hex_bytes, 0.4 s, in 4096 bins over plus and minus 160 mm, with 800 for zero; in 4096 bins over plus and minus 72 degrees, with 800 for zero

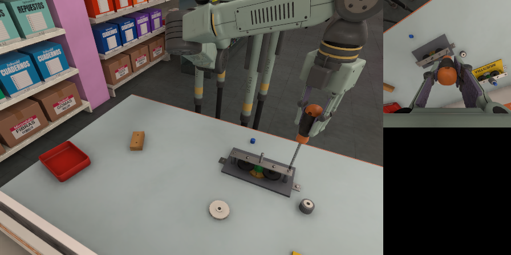R 260 302 396, 0 100 0, 59 0 -81, 30. Base. Camera 520, 0 63 78, 100 0 0

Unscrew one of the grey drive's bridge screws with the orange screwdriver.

7F28148027FE7FDDA4FF9800800800
